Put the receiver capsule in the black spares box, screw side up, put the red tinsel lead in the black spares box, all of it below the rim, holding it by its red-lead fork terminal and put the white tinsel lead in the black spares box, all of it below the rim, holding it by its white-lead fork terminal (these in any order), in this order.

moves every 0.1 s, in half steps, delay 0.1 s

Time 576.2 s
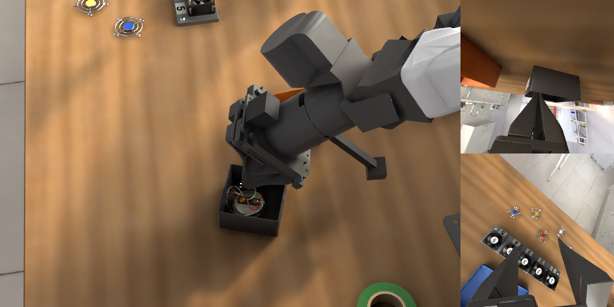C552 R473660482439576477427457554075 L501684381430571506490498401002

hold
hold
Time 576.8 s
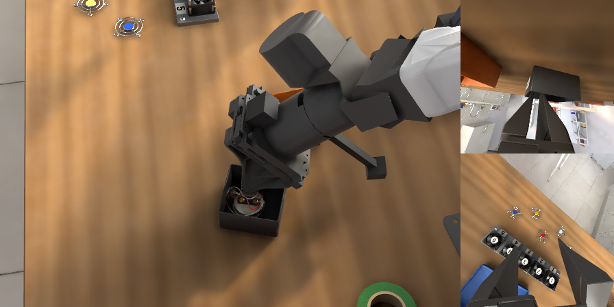C552 R473660482439576477427457554075 L501684381430571506490498401012

L500498500
L500486502
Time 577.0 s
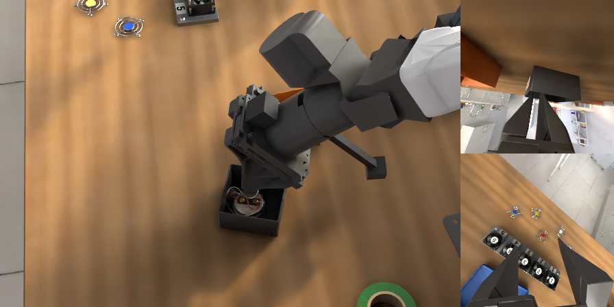C552 R473660482439576477427457554075 L501683381430571506490498401012

L500472500
L502450499
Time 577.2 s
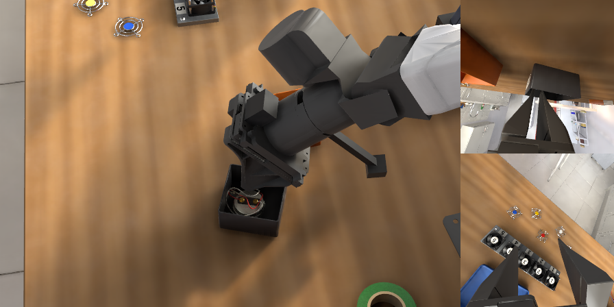C552 R473660482439576477427457554075 L501681381430571506490498401012

L509436498500504500526
L518426492500514500500
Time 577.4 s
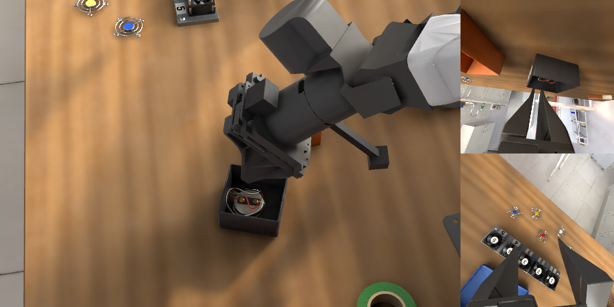C552 R473660482439576477427457554075 L502675381430571507489499401022

L531424491500524502537
L540422487500530502500
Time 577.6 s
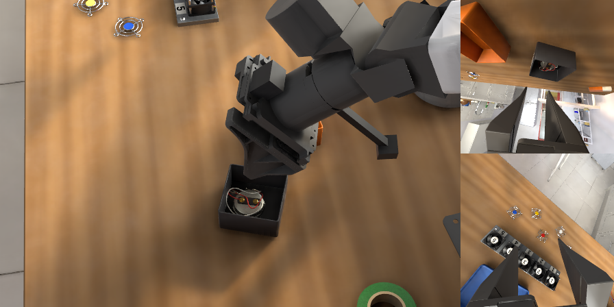C552 R473660482439576477427457554075 L504668380430571512482498402059

L543426486500530500511
L536440486500526500500
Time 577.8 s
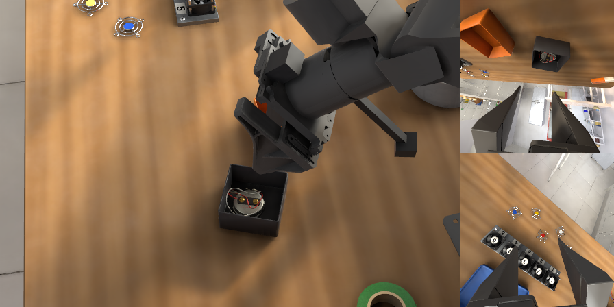C552 R473660482439576477427457554075 L508661379432570519472498404070

L527456490500518500500
L516476494500510500500
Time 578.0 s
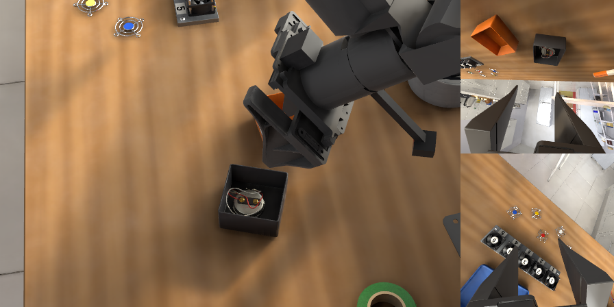C552 R473660482439576477427457554075 L511656378433570523466498406070

L507490498
hold
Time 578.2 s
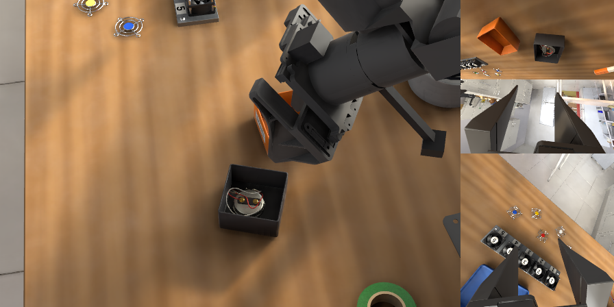C552 R473660482439576477427457554075 L512655377433570525464499407070

hold
hold
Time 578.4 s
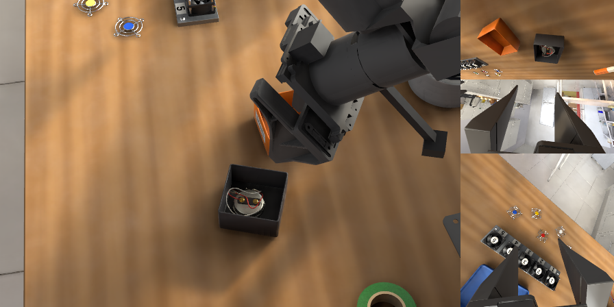C552 R473660482439576477427457554075 L512655377433570524464499407070

hold
hold
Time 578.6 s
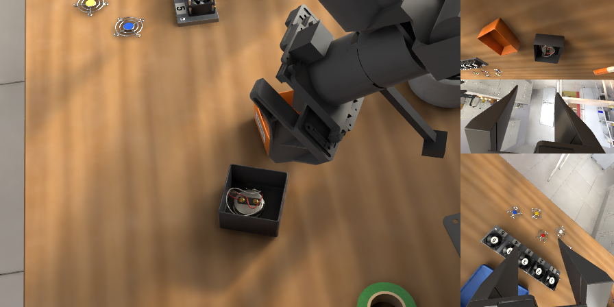C552 R473660482439576477427457554075 L512655377433570524464499407070

hold
hold
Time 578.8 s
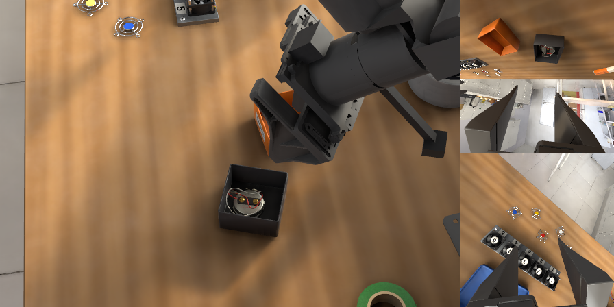C552 R473660482439576477427457554075 L512655377433570524464499407070

hold
hold
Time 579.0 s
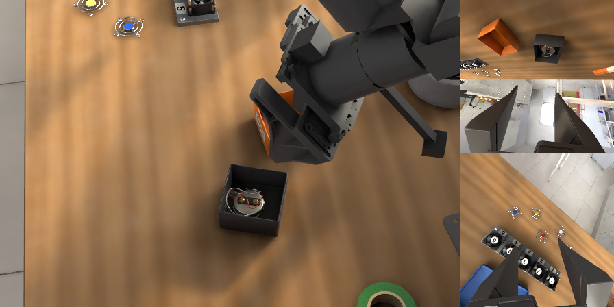C552 R473660482439576477427457554075 L512655377433570524464499407070

done
